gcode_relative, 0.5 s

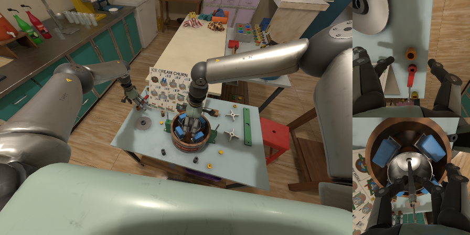R 480 -23 180, -6 0 -100, -99 12 6, 5, tips 0 -13 144, 23 78 145, 0 10 146, -23 81 144. L 652 393 63, -2 -4 -100, 26 96 -4, 75, tips 0 47 145, 23 -96 134, 0 -46 147, -23 -102 129. Base. Camera 127 12 736, 55 8 -83, 14 -99 0

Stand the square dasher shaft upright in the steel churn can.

T1 G91 G1 X0.4 Y-0.1 Z-0.8 A0.0 B0.0 C0.0 S9.8
T1 M100 (thumb) 0.0 -23.9 10.8
T1 M100 (middle) 0.0 32.7 18.0
T2 G91 G1 X0.0 Y0.0 Z0.0 A0.0 B0.0 C0.0 S76.1
